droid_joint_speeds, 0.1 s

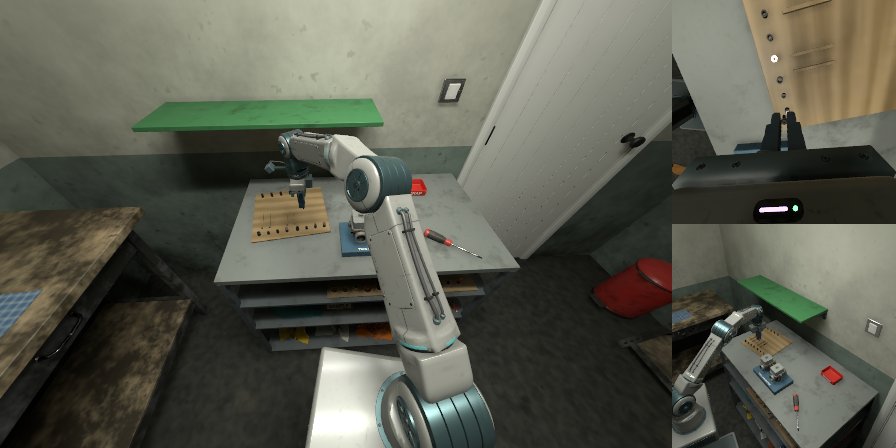R joints -22 50 25 61 -19 74 124, 597 365 142, -1 0 -100, 98 18 -1, 7. Torso joints 509. Camera 3 161 672, 69 9 -72, 13 -99 0

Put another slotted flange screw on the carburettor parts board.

[-0.02, 0.21, -0.11, 0.23, -0.03, -0.45, 0.04, 1.00, 0.000]
